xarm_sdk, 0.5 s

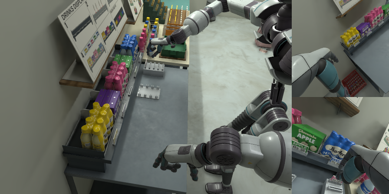R 697 -381 193, 33 -1 -94, 92 -20 33, 5, tips 22 40 154, 24 76 155, 9 55 93. L 487 648 358, 0 1 -100, -99 17 0, 85, tips 21 14 152, 22 -130 152, 9 -54 93. Base. Camera 562 1095 1089, 8 -74 -67, -99 -15 5
right.set_servo_cartesian([697.0, -381.4, 193.2, 161.0, -3.3, 78.9])
right.set_gripper_position(35)
right.move_thumb(21.5, 40.1, 153.6)
right.move_index(24.0, 76.2, 155.3)
right.move_middle(8.7, 54.5, 92.7)
left.set_servo_cartesian([486.9, 647.9, 357.6, 179.9, 0.6, -99.9])
left.set_gripper_position(609)
left.move_thumb(21.1, 13.8, 151.8)
left.move_index(21.6, -129.5, 152.4)
left.move_middle(8.5, -54.4, 92.7)
base.move(0.0, 0.0, 0.0)

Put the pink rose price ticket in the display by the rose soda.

right.set_servo_cartesian([733.6, -435.7, 147.8, 161.1, -3.8, 79.0])
right.set_gripper_position(34)
right.move_thumb(21.6, 40.1, 153.6)
right.move_index(24.0, 76.3, 155.3)
right.move_middle(8.8, 54.5, 92.7)
left.set_servo_cartesian([487.2, 648.0, 357.1, 179.8, 0.6, -99.9])
left.set_gripper_position(610)
left.move_thumb(21.7, 13.9, 151.5)
left.move_middle(8.5, -54.6, 92.0)
base.move(0.2, 0.1, 0.0)
